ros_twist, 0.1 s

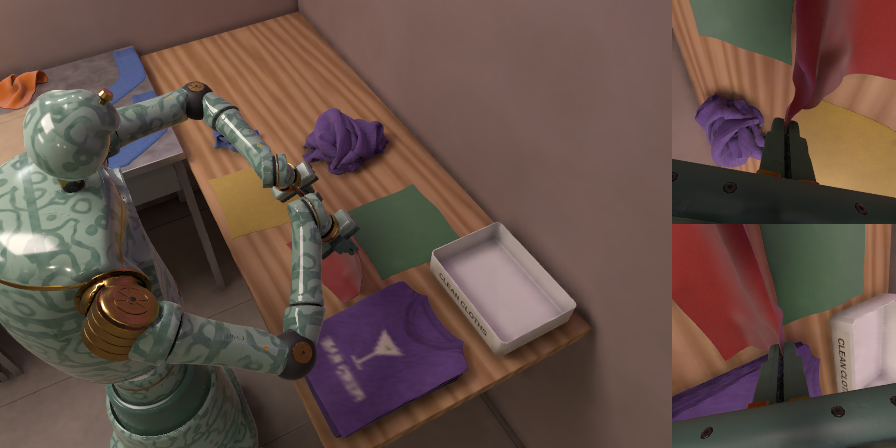R 559 -111 953, 50 0 -87, 87 1 50, 3. L 551 117 950, 49 29 -82, -87 14 -47, 2. Base. Camera 198 -813 1984, 27 58 -77, 89 -45 -3

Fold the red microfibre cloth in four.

right_twist: {linear: {x: 0.065, y: 0.001, z: -0.068}, angular: {x: 0.00, y: 0.00, z: 0.00}}
right_gripper: {position: 0.004}
left_twist: {linear: {x: 0.064, y: 0.001, z: -0.070}, angular: {x: 0.00, y: 0.00, z: 0.00}}
left_gripper: {position: 0.000}
cmd_vel: {linear: {x: 0.000, y: 0.000}, angular: {z: 0.00}}
